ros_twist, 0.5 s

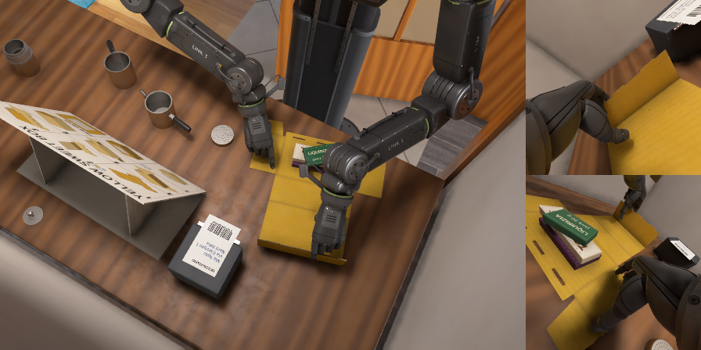R 301 -45 790, -9 17 -98, 89 46 0, 61, tips 12 -12 102, 13 88 104, 5 37 62, -8 34 56, -17 33 50. L 508 133 832, 16 2 -99, -98 -10 -16, 31, tips 13 -9 104, 13 -70 105, 5 -37 63, -8 -34 55, -18 -33 50. Base. Camera 801 88 1758, -40 -12 -91, -33 94 3

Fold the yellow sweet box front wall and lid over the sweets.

right_twist: {linear: {x: 0.000, y: 0.000, z: 0.000}, angular: {x: 0.00, y: 0.00, z: 0.00}}
right_gripper: {position: 0.047}
right_thumb: {thumb_x: 0.000, thumb_y: 0.000, thumb_z: 0.000}
right_index: {index_x: 0.000, index_y: 0.000, index_z: 0.000}
right_middle: {middle_x: 0.000, middle_y: 0.000, middle_z: 0.000}
right_ring: {ring_x: 0.000, ring_y: 0.000, ring_z: 0.000}
right_little: {little_x: 0.000, little_y: 0.000, little_z: 0.000}
left_twist: {linear: {x: 0.000, y: 0.000, z: 0.000}, angular: {x: 0.00, y: 0.00, z: 0.00}}
left_gripper: {position: 0.024}
left_thumb: {thumb_x: 0.000, thumb_y: -0.015, thumb_z: 0.000}
left_index: {index_x: 0.000, index_y: -0.005, index_z: 0.000}
left_middle: {middle_x: 0.000, middle_y: 0.000, middle_z: 0.000}
left_ring: {ring_x: 0.000, ring_y: 0.000, ring_z: 0.000}
left_little: {little_x: 0.000, little_y: 0.000, little_z: 0.000}
cmd_vel: {linear: {x: 0.000, y: 0.000}, angular: {z: 0.000}}
